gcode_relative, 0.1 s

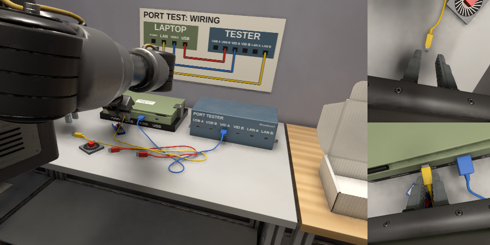R 585 167 47, 57 20 -80, 34 -94 0, 14. L 408 245 76, 4 -9 -100, -93 -37 -1, 26. Base. Camera -65 -561 476, 75 52 -42, 59 -81 6

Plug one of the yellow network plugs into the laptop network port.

T1 G91 G1 X1.6 Y0.7 Z0.1 A0.0 B0.0 C0.0 S0.0
